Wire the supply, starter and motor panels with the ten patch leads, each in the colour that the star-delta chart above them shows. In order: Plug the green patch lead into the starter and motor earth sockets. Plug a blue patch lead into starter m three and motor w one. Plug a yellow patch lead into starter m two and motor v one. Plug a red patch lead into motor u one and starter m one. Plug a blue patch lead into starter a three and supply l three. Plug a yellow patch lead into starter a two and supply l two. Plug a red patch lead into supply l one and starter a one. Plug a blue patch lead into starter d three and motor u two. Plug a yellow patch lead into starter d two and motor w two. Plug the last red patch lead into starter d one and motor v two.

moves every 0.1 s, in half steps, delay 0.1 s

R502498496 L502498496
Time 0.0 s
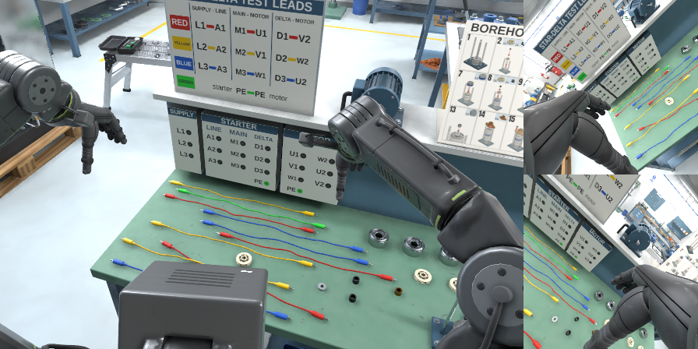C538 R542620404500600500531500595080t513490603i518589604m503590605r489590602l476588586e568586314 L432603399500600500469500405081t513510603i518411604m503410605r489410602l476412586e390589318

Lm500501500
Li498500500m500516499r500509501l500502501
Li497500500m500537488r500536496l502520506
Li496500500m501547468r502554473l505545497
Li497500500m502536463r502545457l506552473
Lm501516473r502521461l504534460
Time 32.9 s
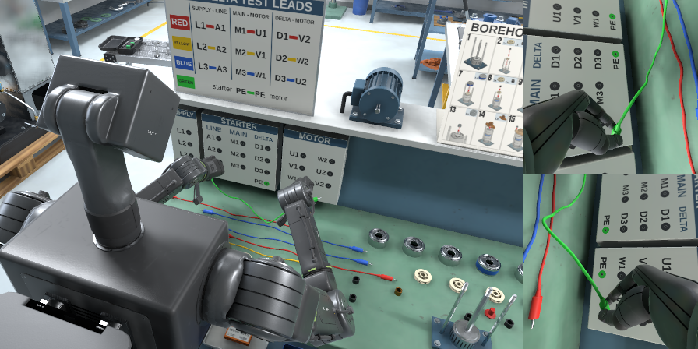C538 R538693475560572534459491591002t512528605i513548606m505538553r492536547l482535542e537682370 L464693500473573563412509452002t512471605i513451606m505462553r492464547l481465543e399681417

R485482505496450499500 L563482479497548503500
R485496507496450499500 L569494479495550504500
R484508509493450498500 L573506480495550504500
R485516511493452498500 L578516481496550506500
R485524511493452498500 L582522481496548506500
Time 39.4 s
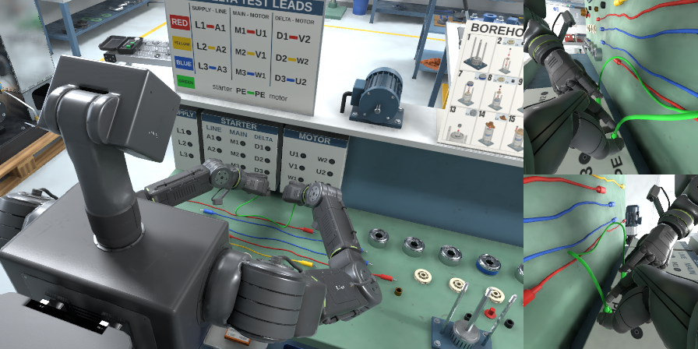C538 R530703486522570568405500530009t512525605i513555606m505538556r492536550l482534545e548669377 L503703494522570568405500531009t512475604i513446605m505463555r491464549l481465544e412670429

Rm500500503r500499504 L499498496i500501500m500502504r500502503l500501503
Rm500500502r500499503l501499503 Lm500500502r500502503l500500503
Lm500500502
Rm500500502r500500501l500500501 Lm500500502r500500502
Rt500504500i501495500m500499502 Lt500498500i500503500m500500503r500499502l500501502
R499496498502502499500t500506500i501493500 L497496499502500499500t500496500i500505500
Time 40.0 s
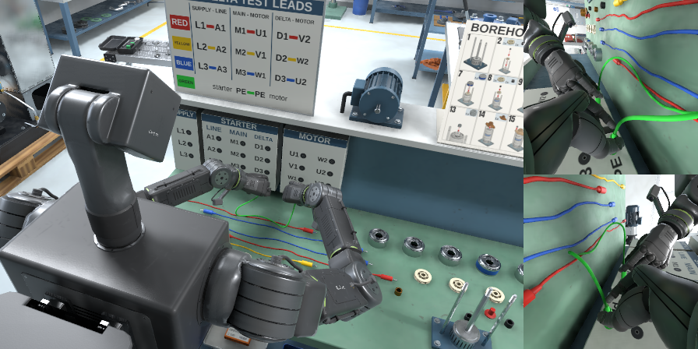C538 R530703486521570568405500530007t512526605i513554606m505537561r492534555l482533550e549669377 L503703494522570568405500531007t512475604i513447605m506464560r492467554l482467549e412670429

Rt500506500i501493500 L496494501i500505500
Rt500506499i501493499 Lt500496500i501506500
Rt500506500i501494499 Lt500496500i501506500
Rt501505498i501494498 Li501506499
Rt501508497i501492497m500500498r500500498l500500498 Lt500499500i500504499
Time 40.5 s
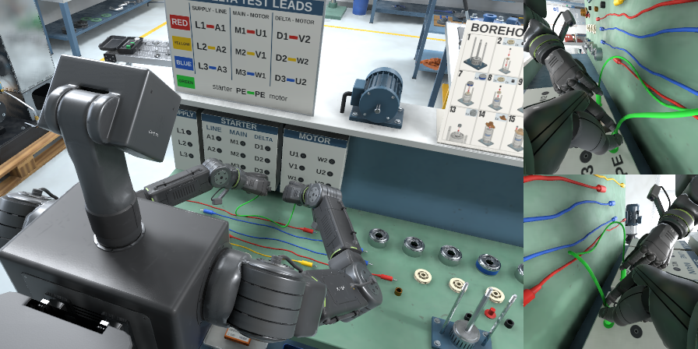C538 R530703486522569569405500531000t513531605i514547606m505536562r492534555l482533550e549670376 L503703494522569568405500531000t513470604i514453606m506464562r492466556l482468550e412670429

Rt501509497i501491497m500500497 Lt501494498i501507497m500500499r500500499l501499499
R497496499t500510497i501490497r500500497 Lt501489496i502511495m500500497r500500497l501500498
R499496503t501510497m500500497l501500498 L501498502
R500496506m500500497r500500498 L504498505t501489496i502512495m500500497l501500498
R504498511t501508498i502492498r500500498l501500498 L506498511i502512496m500500497r500500498l501500498
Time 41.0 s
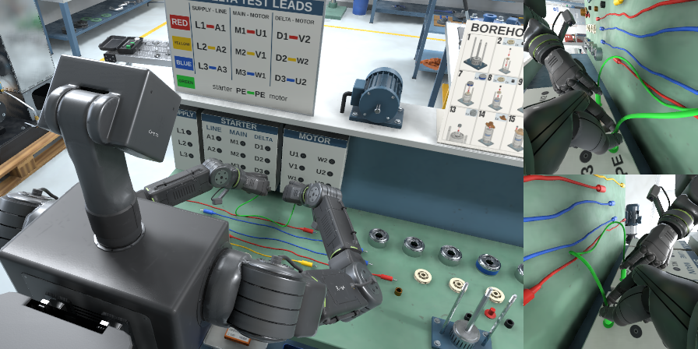C538 R530703486522569569405500531000t513532605i514545606m505536559r492534552l482533547e549670376 L503703494522569568405500531000t513469604i514455605m506464559r492466553l482467549e412670429

R505500515t500509497i501491497m500500498r500500498l500500498 L505500515t501489496r500500498
R507502521t500510497i502489496m500500498r500500498 L505502522m500500497r500500498l500500498
R508502523t500512496i502488495m500500498r499501498 L504504526t500488496i502512495r500500498l500500498
R508502523t500513495i502487495m500500498l500501499 Lm500500497r500500498
Rt499514495i501487495m500501498r500501498l500501499 L503504522
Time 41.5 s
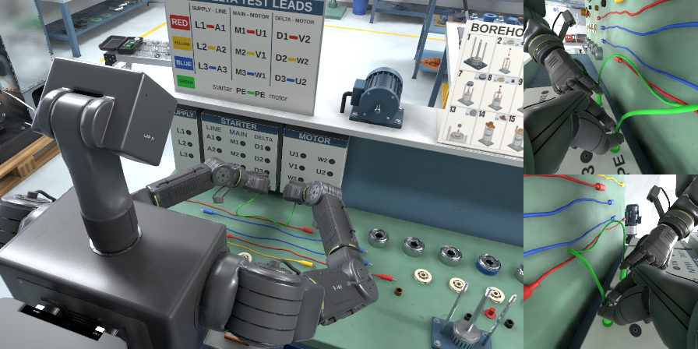C538 R530703487522569569405500531000t516532605i515544606m506536555r492534549l482533545e547669379 L504703495522570568405500531000t515470604i515457605m506464555r492466550l482467546e415668430

Rt498515495i501486495r500501498l500501499 Lm500499498r500499498l500499498
R508502518l500501499
Rm500501499l500501499
hold
Lr500499499l500499499
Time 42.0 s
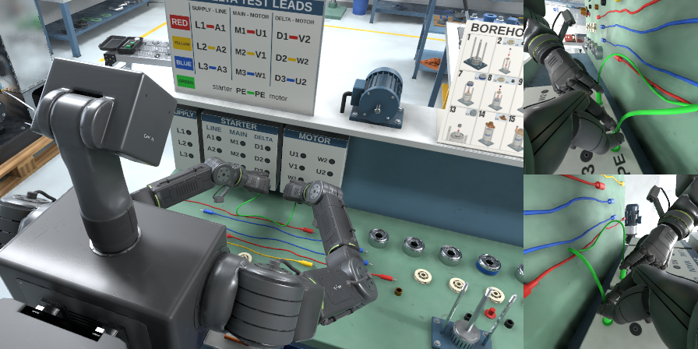C538 R530703487522569569405500531000t517533605i517543606m505538553r492536547l482535543e547668380 L504703496522569568405500531000t515470604i515456605m506463553r492466548l482466544e416668430

R503502516
R503504516 L501504515
L502506514
R504504518
hold
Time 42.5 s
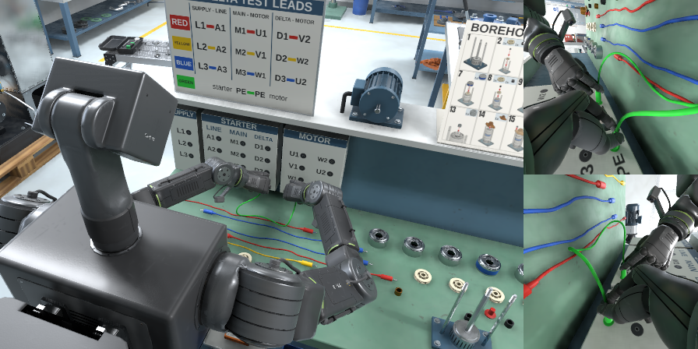C538 R530703488522569568405500531000t518533605i517542605m505538553r492536547l482535543e547668380 L505703496522569568405500531000t515470604i515456605m506463553r492465547l482465543e416668430

R503502516
hold
hold
R499500504t496512495i499489495m500499501 L498502507t499494498i500506498
R497500497t496504498i498496498m500499504r500499503l500500501 L497502499t500499500i500501500
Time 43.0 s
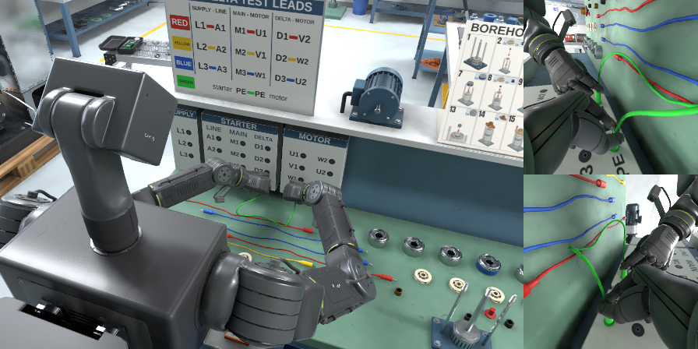C538 R530704488522569569405500531000t518533605i517542605m505538553r492536547l482535543e546668380 L505703496522569568405500531000t515470604i515457605m506463553r492465547l482465543e416668430

R497500497t495495499i497506500m500499508r500498507l501498505 L497502497t500501500i500499500
R497498497t496493500i496514501l500499504 Lt500502500i500498500
R497494492t496492500i497513500m500500505 L496498493t500502500
R498492486t495493500i497510499m500500503r500500502l500500501 L492494490t500503500i500497500
R497492484t497496500i499502500l500500501 Lt499505500i499492500m500501503r500501503l500500502
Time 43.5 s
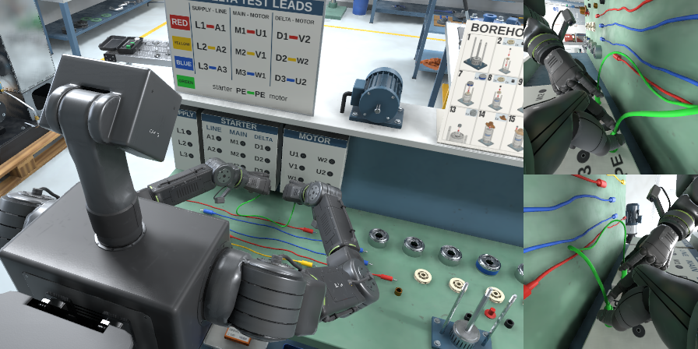C538 R530704488522569569405500531006t513526605i513553605m506537561r492534554l482534547e547669378 L504704496522569568405500531002t515472604i515454606m506463553r492465547l482465543e415669430

Rt499500500i500499500r500500501 L495494491t498503500m500500505l500501503
Rt501501500l500500501 Lt498500500i498495500m500500505r500502504l500502505
Rt501502500 Lm500500505r500501505
Rt501501500 Lt499499500m500500502l500500503
Rl501500501 Lm500500502l500500501
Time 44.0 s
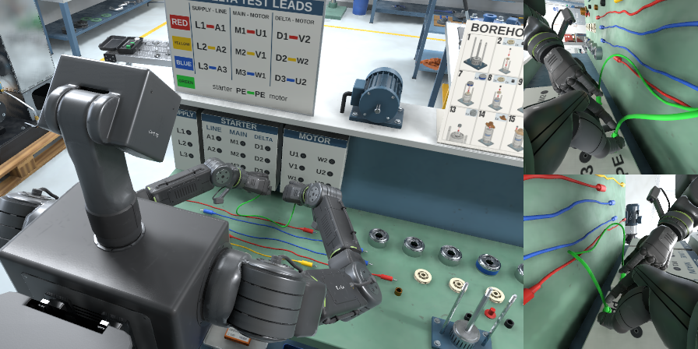C538 R530703486522569569405500531007t512525604i513553605m506537562r492534555l482533549e548670377 L504703495522569569405500531007t513475604i513447606m506463559r492467553l482467548e413669429

Rl501499501 Lm500500502r500499502l501500502
R499498496l500500501
Rl500500501
Lm500500501
R497498497
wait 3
R500498500t500503500i500498500
R502496499499500498500t500505500i500496500
Rt500505500
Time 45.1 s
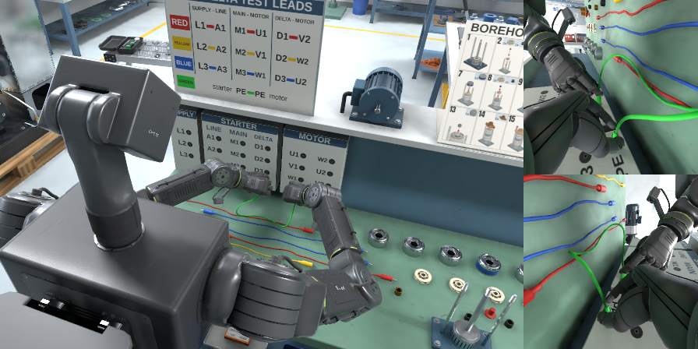C538 R530703486522569569405500531005t512526605i513552605m506537562r492534555l482533550e548670376 L504703495522569569405500531007t513475604i513447606m506463562r492466556l483467550e413669429

Rt500505500i500495500
Rt500505500i500495500
Rt500505500i500495500
Rt500502499i500498499
Rt501506497i501494497m500500499r500500499l500500499
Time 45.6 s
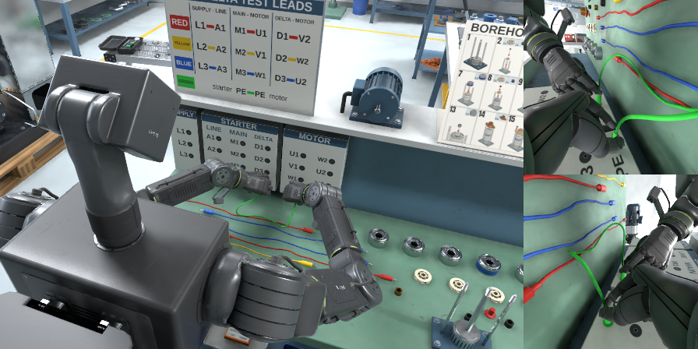C538 R530703486523569569405500531000t512532605i513548606m506537562r492534555l482533550e549669377 L504703495522569569405500531007t513475604i513447606m506463562r492466556l483467550e413669429

R499498503t501510496i502489496m500500497r500500498l500500498
R500498506t501512495i502488495r500500497l501500498
R501498508m500500497l501500498
R502500512m500500497r500500498l501500498
R505500515500500500500t501511496i502489496r500500498l500500498
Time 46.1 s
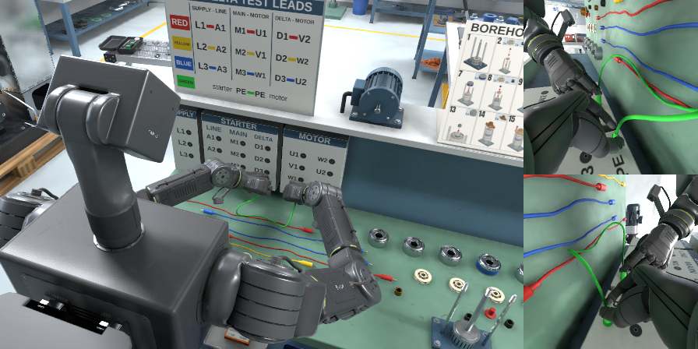C538 R530703486523569568405501531000t513532604i514546605m506537559r492533553l483533548e548669377 L504703495522569569405500531007t513475604i513447606m506463562r492466556l483467550e413669429

R506500519m500500497r500500498l500500498
R508500523
R510500524m500500497r500500498l500500498
hold
hold
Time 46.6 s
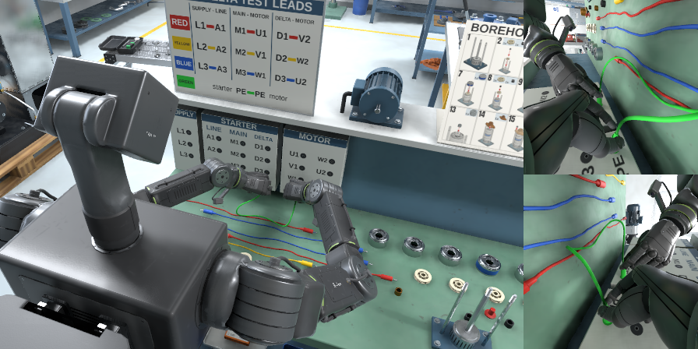C538 R530703488522570568405500531000t515532604i514546605m506537555r492533550l482533545e547668380 L504703495522569569405500531007t513475604i513447606m506463562r492466556l483467550e414669429

R508502516m500501498r500501498l500501498
hold
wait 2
R506502511r499501500l500501500 L500502500
R504500505
R502500499 L499502498
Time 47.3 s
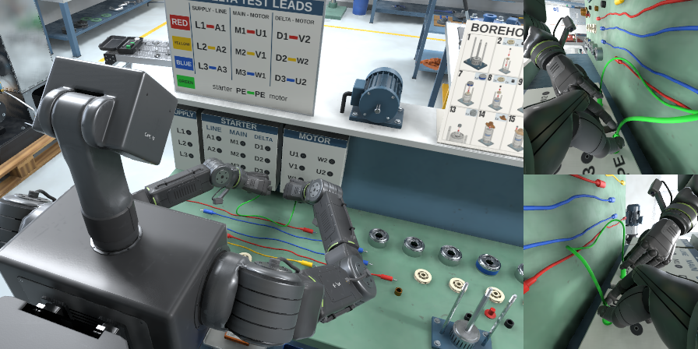C538 R530703488522570568405500531000t516532604i515546605m506538553r492535547l482535543e546668380 L504702494522569569405500531007t513475604i513447606m506463562r492466556l483467550e414669429

R501498497t499509497i501492497 L499502496t500503500i500497500
R499498498t500503499i500497499
Rt501499500i500501500 L499496496
R500498500t501498500
R500496500t501498500i500502500
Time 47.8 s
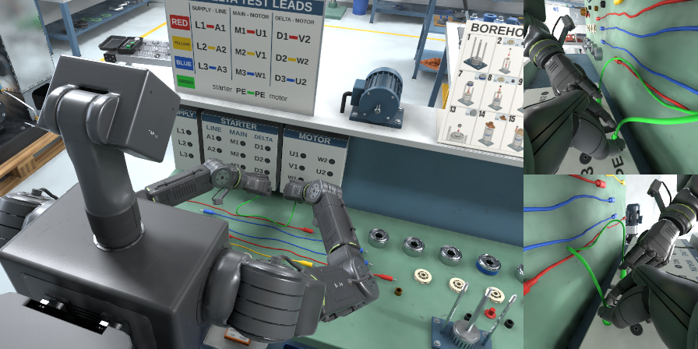C538 R530703488522570568405500531000t515531604i514547605m506538553r491535548l482535543e547669379 L504703494522569569405500531011t513477604i513444605m506463562r492466556l483467550e413670429

R500488494t500498500i500502500 L495488491
R498478482t499494500i499506500m500500501r500499501l500499501 L492478482
R496472463t498494500i499508500m500499505r500499504l500499503 L480472466
R498472442t498495500i499507500r500499503l501498504 L468472454500498500500
R516478421499508504500t498497500i499503500m500500505r500500505l500499503 L451478442497492497500
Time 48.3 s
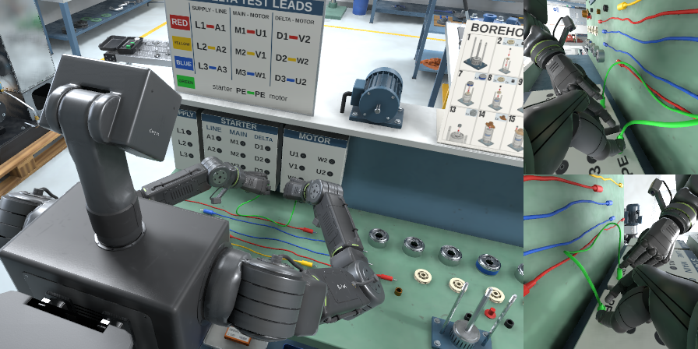C538 R530700485523569568405501531008t515525604i514554605m506537556r491534550l481534545e550669377 L502700491522569569405500531011t513478604i513444606m506463562r492466556l483467550e410670429

R535486408499518509500m500500505l500500502 L438488440494482494500
R555498406498530513500m500500502r500500503l500500502 L431498449489472491500
R569506410499536517500m500500502 L429506458485464488500
R577512415500540519500t499500500m500500502r500500502 L432510466483458487500
R579514419499542517500l501500501 L434514471483456487500
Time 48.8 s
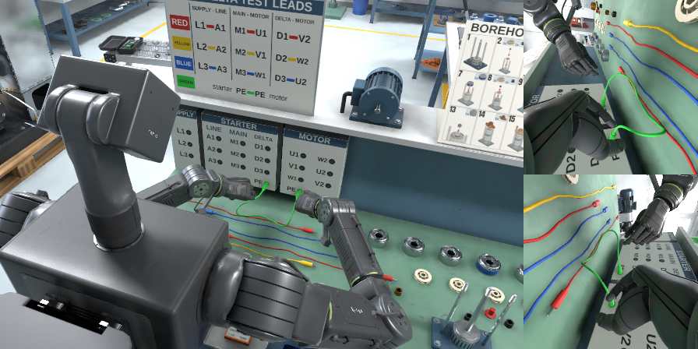C538 R540699467528572564412494546011t513523604i513556605m506537560r491534554l482533549e559671359 L489698481515573567401507515011t513478604i513444606m506463562r492466556l483467550e397678421

R574514425499544515500 L437514475485456486500
R568514431500544513500 L441514475487454487500
R558512441501546510500 L448514477490454489500
R551514450503546508500l500499501 L456514481493452492500
R542514456504548505500 L463514485497452492500
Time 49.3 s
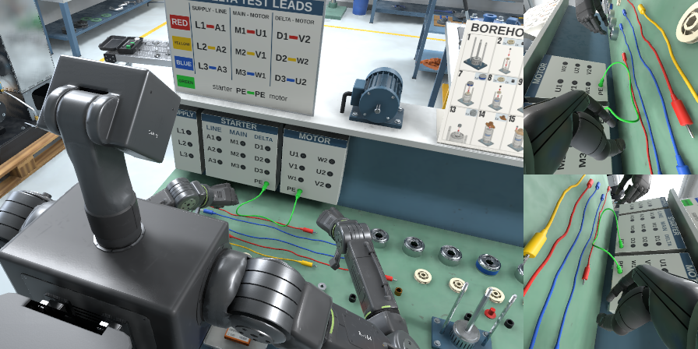C538 R554702452539575553431485571011t513523604i513556605m506537562r491534556l482533549e561673341 L477701476502578562403516483011t513478604i513444606m506463562r492466556l483467550e392686409

R536514463503548501500 L467514488500452494500
R531514467503548501500 L470516487500452494500
R530514469502550499500 L472514486500450494500e539526445
R530514469502550499500 L472514486500450494500e531518460
R530512469502550499500 L475514487501450496500e525512473
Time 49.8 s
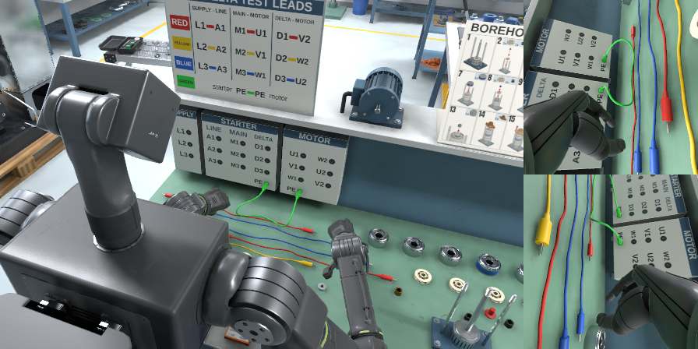C538 R562705444553575539459482589011t513523604i513556605m506537562r491534556l482532550e551682333 L470704473485580559415520451011t513478604i513444606m506463562r492466556l483467550e398693396

R530512469502550499500 L475512489501452496500e522508482
R529514472502550499500 L475512489500452494500e529508478
R527514474502550499500 L476514491498452494500e538508475
R525514479500548500500 L481514494499452496500
R520516491494548500500 L488516502494454500500
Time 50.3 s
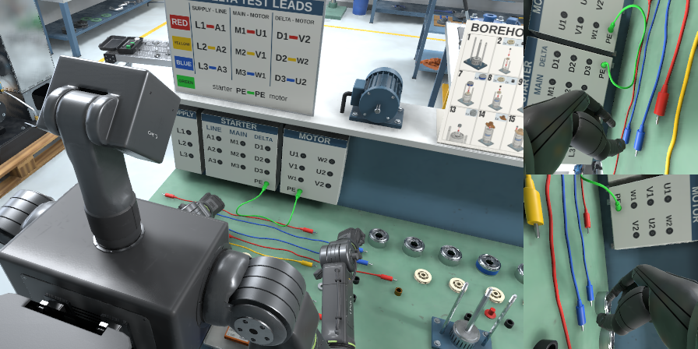C538 R569707438563575521492480598011t513523604i513556605m506537562r491534556l482532550e537691334 L465707471470581550437523425011t513478604i513444606m506463562r492466556l483467550e403695391

R514518504488546502500 L497518509491454503500
R508518516485544501500 L503518516487458506500
R501518521484538501500e463502578 L506516517485462507500e566484529
R498514520485532501500e483496564 L507512515487468506500e559484525
R497508516490524501500e497492549 L506508511491476505500e552486512
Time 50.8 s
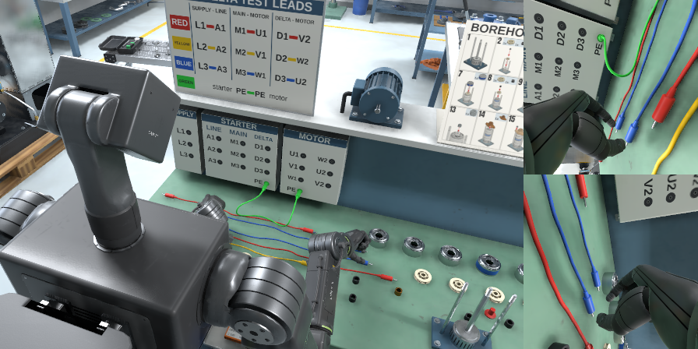C538 R573712439564576495522488597011t513523604i513556605m506537562r491534556l482532550e525695345 L464711473455583533462515409011t513478604i513444606m506463562r492466556l483467550e416694391

R499504509494514500500 Le539492502
R499500503 L500502500
hold
hold
hold
R496506501496500501500 L497508499496502501500
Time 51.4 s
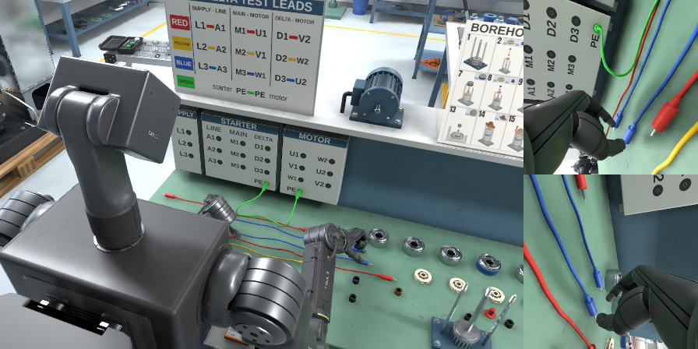C538 R573712440563576487530492595011t513523604i513556605m506537562r491534556l482532550e525694351 L464712474451583526470512405011t513478604i513444606m506463562r492466556l483467550e423693392

R496514501492498503500 L497516499492502501500
R496522499492498503500 L498522501490502501500e496496512
R496524499 L498524501e492496515
R497526499e504498501 L498524501496502501500e486498515
R497524499498500501500e510498499 L497524499e485498513
